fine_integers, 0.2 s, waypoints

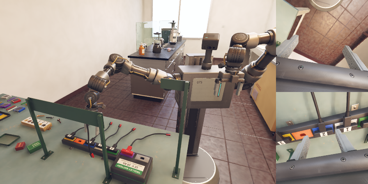R 370 -736 103, 23 -9 -97, 36 93 0, 63. L 315 21 313, 0 0 -100, 0 100 0, 110. Base. Camera 1105 -449 691, -91 -2 -42, -1 100 -2
36998,-73585,10322,5277,28521,-664,6294,31544,2114,31336,14,-31409,-1,11000,0,0,0

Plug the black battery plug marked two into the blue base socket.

34857,-72650,12012,5158,27908,-757,6294,31576,2148,31307,16,-31419,7,11000,11,6,3
